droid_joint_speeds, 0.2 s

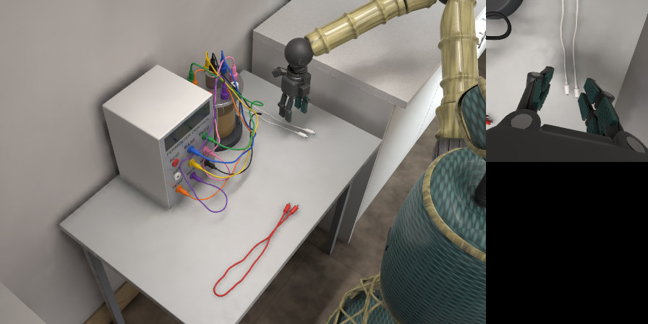R joints 162 60 12 123 -67 -69 -111, 563 -422 97, -2 2 -100, -55 -84 0, 56. Torso joints 460. Base. Camera 357 805 1283, 19 -62 -76, -95 -31 2

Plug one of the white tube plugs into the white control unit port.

[-0.16, 0.12, 0.11, 0.11, -0.17, -0.06, -1.03, 0.50, 0.000, 0.000, 0.000, 0.00]
